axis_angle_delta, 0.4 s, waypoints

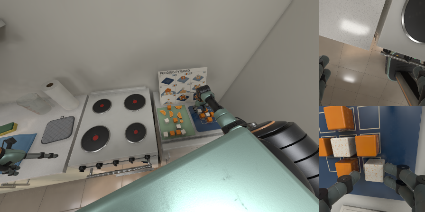R 437 -543 56, -6 -22 -97, 26 94 -23, 37, tips 0 -27 146, 12 26 147, -12 26 146. L 420 457 244, 0 0 -100, 0 -100 0, 126, tips 0 75 145, 12 -74 147, -12 -74 147. Base. Head -24 54. Camera 120 -29 790, 54 -24 -81, -41 -91 0

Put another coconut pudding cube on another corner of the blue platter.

right position: -0.3 -1.0 -0.1; rotation: 0.99 -0.11 -0.07 0.1; thumb: 0.0 0.1 0.0; index: 0.0 0.0 0.0; middle: 0.0 0.0 0.0
left position: 0.0 0.0 0.0; rotation: 0.58 -0.81 0.06 0.1
base: 0.0 0.1 0.0
